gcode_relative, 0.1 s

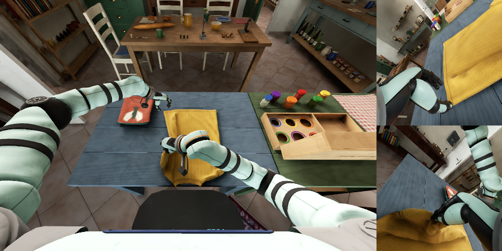R 334 89 899, 7 12 -99, 50 85 13, 0, tips 11 43 103, 18 37 104, 2 43 107. L 604 142 870, 1 0 -100, -49 87 0, 39, tips 13 -14 104, 18 -65 105, 4 -65 105. Base. Head 0 50. Camera 126 10 1393, 56 -1 -83, 0 -100 1

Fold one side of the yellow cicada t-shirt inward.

T1 G91 G1 X-0.4 Y-4.2 Z0.4 A1.0 B-0.6 C1.5 S0.0
T2 G91 G1 X0.0 Y0.0 Z0.0 A0.0 B0.0 C0.0 S38.9
